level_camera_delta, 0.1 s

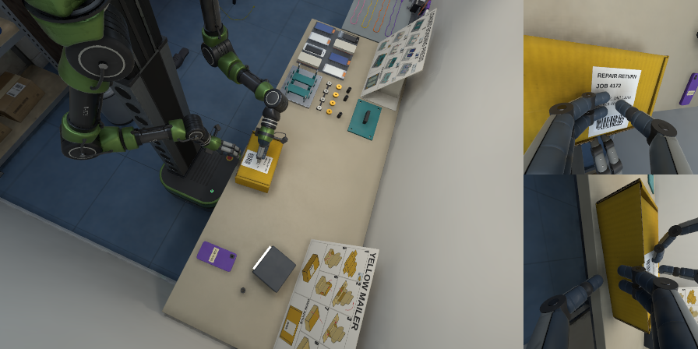R -40 996 472, 82 56 -13, 52 -82 -21, 20, tips 0 -19 145, 12 18 147, -12 18 147. L 66 946 439, -12 91 -39, -28 -41 -87, 8, tips 0 15 145, 12 -10 145, -12 -11 145. Base. Camera 1887, 7 93 36, 100 -8 0

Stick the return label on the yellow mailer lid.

R500500499500500500501t500499500i500500500m500500500 L499478499500500500507t500500501i500491504m500494503 B500500500
